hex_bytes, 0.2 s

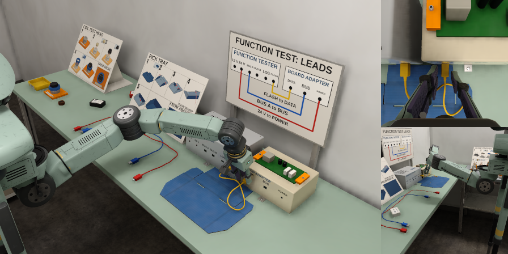R 193 839 996, 26 93 24, 68 0 -73, 28. Base. Camera 909, 0 53 85, 100 0 0

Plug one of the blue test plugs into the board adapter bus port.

7DD73270C80B7EB7A9BD7800800800
